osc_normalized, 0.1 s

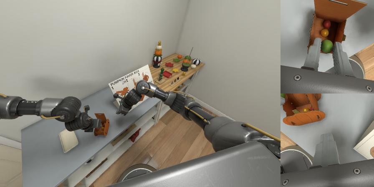R 517 54 143, 13 57 -81, 97 -24 0, 0. L 461 193 128, 35 -9 -93, -24 -97 1, 22. Base. Camera 128 -18 719, 67 -16 -72, -23 -97 0

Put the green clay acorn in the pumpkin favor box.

[0.000, 0.000, 0.000, 0.000, 0.000, 0.000, 1.00, 0.002, -0.001, -0.082, 0.007, 0.027, 0.000, 0.76, 0.000, 0.000, 0.000]
